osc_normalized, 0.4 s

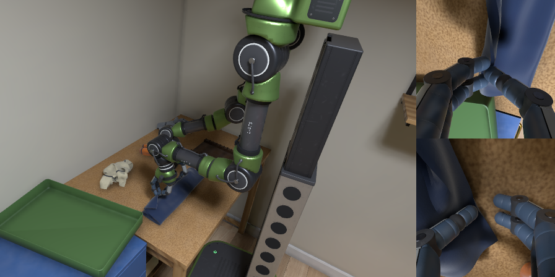R 413 -50 19, -2 0 -100, 99 -13 -2, 18, tips 0 -18 145, 12 17 147, -12 17 147. L 390 177 103, 28 -4 -96, -95 13 -29, 0, tips 0 7 145, 12 -4 147, -12 -3 146. Base. Camera -36 956 939, 25 -81 -52, -92 -37 13

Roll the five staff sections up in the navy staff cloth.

[-0.015, 0.002, -0.003, 0.000, 0.000, 0.000, 0.87, 0.000, 0.031, 0.002, 0.000, -0.033, -0.002, 0.000, -0.032, -0.002, 0.000, 0.000, 0.000, 0.000, 0.000, 0.000, 1.00, 0.000, 0.000, 0.000, 0.000, 0.000, 0.000, 0.000, 0.000, 0.000, 0.000, 0.000, 0.000]
